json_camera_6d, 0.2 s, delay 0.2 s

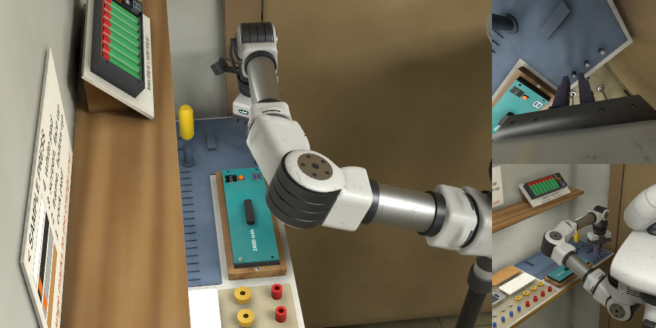R 18 -51 1499, 0 73 68, 39 -63 67, 16. Camera 1021, 0 -73 -68
{"arm": {"position": [0.018, -0.051, 1.499], "rotation": [-0.919, -0.270, 0.288, 0.395, -0.628, 0.670], "gripper": 0.016}}

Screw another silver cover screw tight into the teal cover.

{"arm": {"position": [0.018, -0.043, 1.507], "rotation": [-0.919, -0.270, 0.288, 0.395, -0.628, 0.670], "gripper": 0.016}}
